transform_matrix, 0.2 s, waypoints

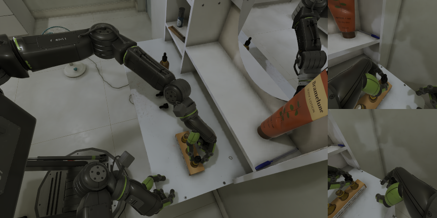R 468 -119 56, 65 29 -70, 41 -91 0, 17, tips 15 24 124, 15 69 125, 6 43 74, -10 40 66, -22 39 60. L 578 -61 82, -25 -63 -74, -92 40 -2, 8, tips 16 -30 124, 16 -62 125, 7 -45 63, -10 -43 56, -22 -42 50. Base. Camera 428 -161 594, 13 50 -86, 98 -19 4
right matrix: 0.640 0.412 0.648 0.468 0.293 -0.911 0.290 -0.119 0.711 0.004 -0.704 0.056; gripper: 0.017; thumb: 0.015 0.024 0.124; index: 0.015 0.069 0.125; middle: 0.006 0.043 0.074; ring: -0.010 0.040 0.066; little: -0.022 0.039 0.060
left matrix: -0.309 -0.917 -0.252 0.578 -0.671 0.398 -0.626 -0.061 0.675 -0.025 -0.738 0.082; gripper: 0.008; thumb: 0.016 -0.030 0.124; index: 0.016 -0.062 0.125; middle: 0.007 -0.045 0.063; ring: -0.010 -0.043 0.056; little: -0.022 -0.042 0.050
base: 0.000 0.000 0.000

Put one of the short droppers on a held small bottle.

right matrix: 0.640 0.412 0.648 0.468 0.293 -0.911 0.290 -0.119 0.710 0.005 -0.704 0.056; little: -0.021 0.039 0.060
left matrix: -0.311 -0.917 -0.249 0.578 -0.676 0.398 -0.621 -0.061 0.668 -0.024 -0.743 0.079; gripper: 0.000; thumb: 0.017 -0.044 0.120; index: 0.017 -0.049 0.121; middle: 0.007 -0.044 0.063; little: -0.021 -0.042 0.051
